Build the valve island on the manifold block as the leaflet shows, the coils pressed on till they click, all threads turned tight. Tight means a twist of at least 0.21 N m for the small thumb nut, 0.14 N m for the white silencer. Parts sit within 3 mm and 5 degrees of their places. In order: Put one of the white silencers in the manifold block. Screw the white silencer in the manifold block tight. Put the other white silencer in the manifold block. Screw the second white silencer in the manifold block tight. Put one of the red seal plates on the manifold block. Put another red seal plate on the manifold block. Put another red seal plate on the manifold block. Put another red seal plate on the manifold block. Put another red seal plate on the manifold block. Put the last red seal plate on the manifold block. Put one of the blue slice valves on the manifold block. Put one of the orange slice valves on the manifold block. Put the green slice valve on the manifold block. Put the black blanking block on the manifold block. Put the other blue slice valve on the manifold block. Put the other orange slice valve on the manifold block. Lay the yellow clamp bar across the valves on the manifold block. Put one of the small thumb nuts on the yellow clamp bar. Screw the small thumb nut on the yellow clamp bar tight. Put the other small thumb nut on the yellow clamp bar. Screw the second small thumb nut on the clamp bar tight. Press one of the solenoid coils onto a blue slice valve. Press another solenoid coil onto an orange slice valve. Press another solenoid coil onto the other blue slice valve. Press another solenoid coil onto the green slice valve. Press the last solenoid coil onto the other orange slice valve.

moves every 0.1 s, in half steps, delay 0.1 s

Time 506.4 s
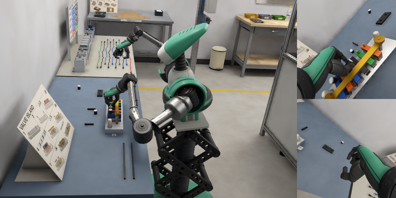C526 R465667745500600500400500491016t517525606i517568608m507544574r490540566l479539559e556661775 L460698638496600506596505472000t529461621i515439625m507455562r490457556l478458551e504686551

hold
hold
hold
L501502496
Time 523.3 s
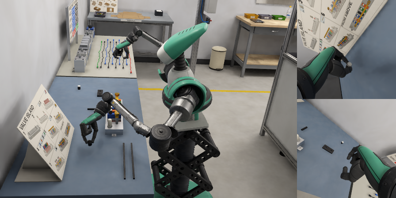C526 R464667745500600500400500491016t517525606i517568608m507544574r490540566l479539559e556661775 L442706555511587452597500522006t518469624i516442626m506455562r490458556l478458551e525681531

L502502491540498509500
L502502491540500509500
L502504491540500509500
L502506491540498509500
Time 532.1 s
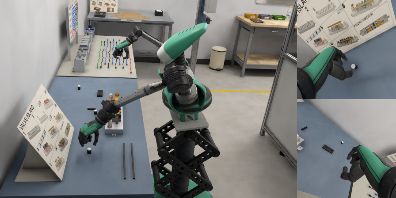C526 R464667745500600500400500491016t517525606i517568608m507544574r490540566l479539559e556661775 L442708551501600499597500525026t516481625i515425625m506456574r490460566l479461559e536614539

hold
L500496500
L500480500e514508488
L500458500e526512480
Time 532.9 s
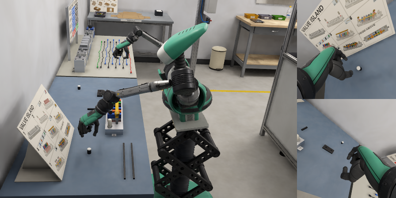C526 R464666745500600500400500491016t517525606i517568608m507544574r490540566l479539559e556661775 L442692551500600499597500525026t516481625i515425625m506456574r490460566l479461559e543615536

L499436501
L499456499
L499476499
hold
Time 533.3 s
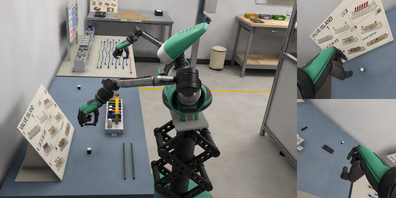C526 R464667745500600500400500491016t517525606i517568608m507544574r490540566l479539559e556661775 L442680551500600499597500525026t516481625i515425625m506456574r490460566l479461559e547613536

L500498500
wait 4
L503496494500498500500
L508492483500496500500
L511488470500494503500
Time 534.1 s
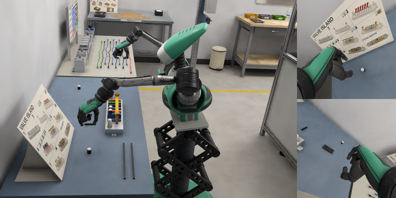C526 R464667745500600500400500491016t517525606i517568608m507544574r490540566l479539559e556661775 L442679551501600499597500526026t516481625i515425625m506456574r490460566l479461559e547613536

L516486458500494503500e528506490
L520484448500494503500e532510489
L526482442502492504500
L530484438502490504500
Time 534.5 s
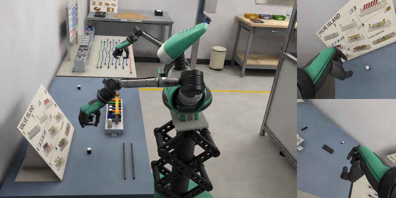C526 R464667745500600500400500491016t517525606i517568608m507544574r490540566l479539559e556661775 L445676543499600500596501530026t516481625i515425625m506456574r490460566l479461559e552615534

L535486435502490504500
L537494436504492504500
L538500440506494503500e543544477
L534508447507496501500e538552476
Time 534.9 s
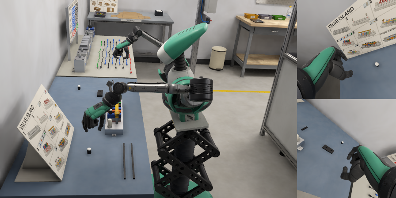C526 R464667745500600500400500491016t517525606i517568608m507544574r490540566l479539559e556661775 L452674529495600502593504536026t516481625i515425625m506456574r490460566l479461559e562622529

L531516457510498501500e533558476
L525522469510502501500e526562478
L518526484510506501500e516564479
L507530498508512500500e505568480
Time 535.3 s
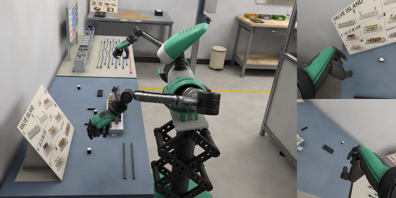C526 R464667745500600500400500491016t517525606i517568608m507544574r490540566l479539559e556661775 L458676520493599509593503537026t516481625i515425625m506456574r490460566l479461559e569634524

L498530511508516500500e491570481
L488528525507518498500e482564484
L480524536506522500500e471556487
L475520545503526500500e467552489
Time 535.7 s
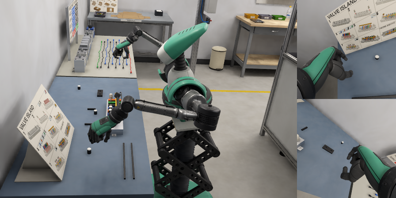C526 R464666745500600500400500491016t517525606i517568608m507544574r490540566l479539559e556661775 L458682522494599516596501527026t516481625i515425625m506456574r490460566l479461559e568648520

L470512551500526500500e457542494
L467504557497528500500
L469498558494528500500
L470492557492528500500e450518498
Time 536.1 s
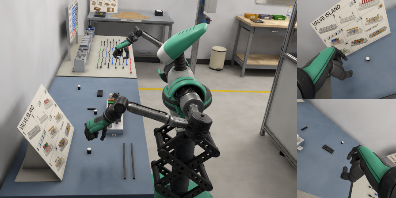C526 R464667745500600500400500491016t517525606i517568608m507544574r490540566l479539559e556661775 L452686533498599517600501508026t516481625i515425625m506456574r490460566l479461559e560657519

L471488555492526500500
L473484551490524502500e455502502
L478486545489522501500e462492503
L481482539487520502500e470484503
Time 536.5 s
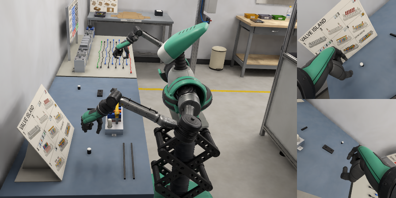C526 R464667745500600500400500491016t517525606i517568608m507544574r490540566l479539559e557660775 L446684544500599511599501489026t516481625i515425625m506456574r490460566l479461559e550660520

L486484533489516501500
L490486526492512500500
L492488517493510502500
L495492512496506502500
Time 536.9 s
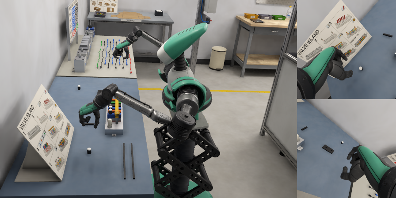C526 R464667745500600500400500491016t517525606i517568608m507544574r490540566l479539559e556661775 L443680551501600502597500476026t516481625i515425625m506456574r490460566l479461559e543658521

hold
L500498503500502500500
hold
hold
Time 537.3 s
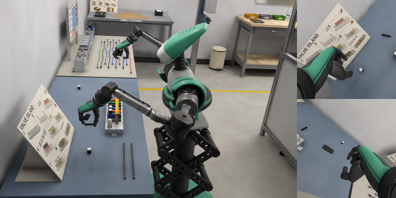C526 R464667745500600500400500491016t517525606i517568608m507544574r490540566l479539559e556661775 L442679553500600500596500473026t516481625i515425625m506456574r490460566l479461559e542657521

L500520500t499497500i500501500
L500544500
L500572500t500491498i501508499m500500499r500500499l500500499
L500590500t500498500i500503500m500500501r500500501l500501500e521506495
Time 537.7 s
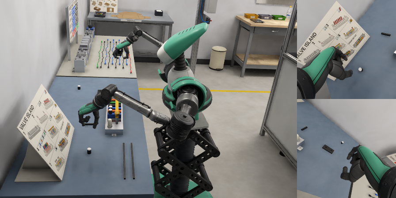C526 R464667745500600500400500491016t517525606i517568608m507544574r490540566l479539559e556661775 L442684553500600500596500473023t515479625i515426625m506456574r490460566l479461559e543658521

L501596499t501493499i501506499m500501500r499500500
L500584500t500502501i500499501m500500501r500500501l500500501
L500568500
L501546499
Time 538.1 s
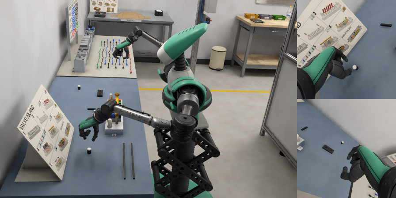C526 R464667745500600500400500491016t517525606i517568608m507544574r490540566l479539559e556661775 L442702553500600500596500473014t515473624i516431625m506457574r490460566l479461559e546660520

L501524499t500502500
hold
hold
hold
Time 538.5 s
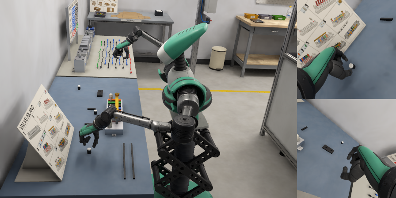C526 R464667745500600500400500491016t517525606i517568608m507544574r490540566l479539559e556661775 L442709553500600500596500473020t515477624i515429626m506456574r490460566l478461560e546661520

L500500500500498500500
hold
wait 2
L500504503
L499512504500502500500
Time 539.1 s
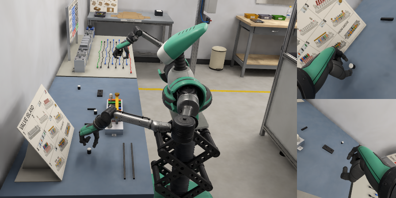C526 R464667745500600500400500491016t517525606i517568608m507544574r490540566l479539559e556661775 L442709553500600500597500474020t515477624i515429626m506456574r490460566l478461560e546661520

L499524504
L500528500
L501526499
L500518500
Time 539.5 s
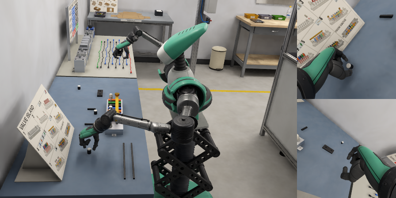C526 R464667745500600500400500491016t517525606i517568608m507544574r490540566l479539559e556661775 L442714554500600500596500473020t515477624i515429626m506456574r490460566l478461560e546662520

L500508500
L500502500
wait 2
Lt500494500i500506500
hold
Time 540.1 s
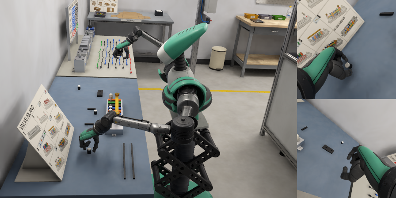C526 R464667745500600500400500491016t517525606i517568608m507544574r490540566l479539559e556661775 L442716553500600500596500473020t515477624i515429626m506456574r490460566l478461560e546662520

Lt500495500i500506500
Lt500495500i500506500
Lt500496500i500507500
Lt500496500i501507500
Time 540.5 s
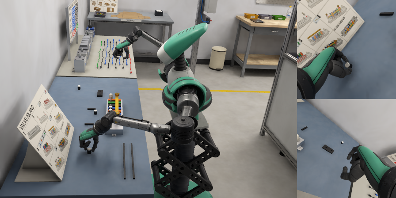C526 R464667745500600500400500491016t517525606i517568608m507544574r490540566l479539559e556661775 L442716553500600500596500473010t515471625i516436626m506456574r490460566l478461560e546662520

Lt500499499i500503499
Lt502483494i503517493m500500498r500500498l501500498
Lt504468486i506531484m500500497r500500497l501500497
Lt505458478i508539476m500500497
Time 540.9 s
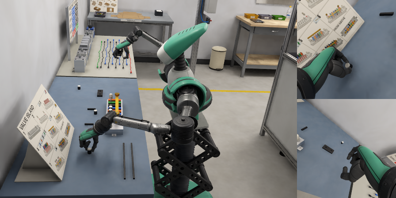C526 R464667745500600500400500491016t517525606i517568608m507544574r490540566l479539559e556661775 L442716553500600500596500473006t515469624i516440626m506456574r490460566l479461559e546662520

L500490500i508538477m500500497r500500497l501500497
L500476500t505460479m500500497r500500497
L500466500m500500497l500500498
L501464501m500500497r500500497l500500498
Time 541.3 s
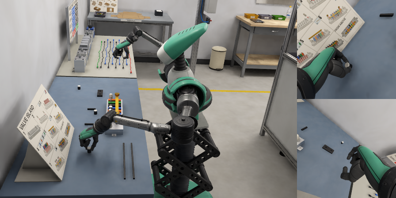C526 R464667745500600500400500491016t517525606i517568608m507544574r490540566l479539559e556661775 L442714553500600500596500473004t515467624i516441625m506456570r491460562l480461556e546662520

L500472500
L500486500m500500497r499500497l500499498
hold
Lm500500497r500499498l500499498
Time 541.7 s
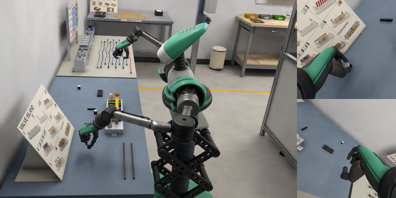C526 R464667745500600500400500491016t517525606i517568608m507544574r490540566l479539559e556661775 L442708553500600500596500473004t515467624i516441625m506456567r490460559l479460553e546661520

hold
L502496510
L506490527m500499498r499499499l500499499
L510482552
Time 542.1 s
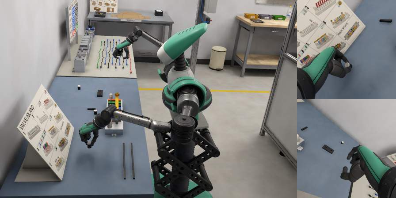C526 R464667745500600500400500491016t517525606i517568608m507544574r490540566l479539559e556661775 L442708555500600500596500473004t515467624i516441625m507456564r491459557l479459551e546661520

L515474576
L519466593r500498499
L520464602
L519462607e458492510
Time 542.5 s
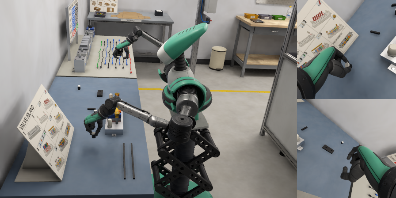C526 R464667745500600500400500491016t517525606i517568608m507544574r490540566l479539559e556661775 L446702571500600500596500473004t515467624i516441625m507455562r490457556l478459551e543661521

L519462607e454486512
L519462607501500501500e446490518
L521464608e439492523
L521464608
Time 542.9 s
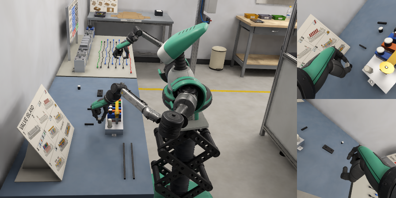C526 R464667745500600500400500491016t517525606i517568608m507544574r490540566l479539559e556661776 L450694594499600501596501473004t515467624i516441625m507455562r490457556l478459551e533659524

L519462607501500499500
L519466607
L521472608e425480550
L520484602501500501500e432480554
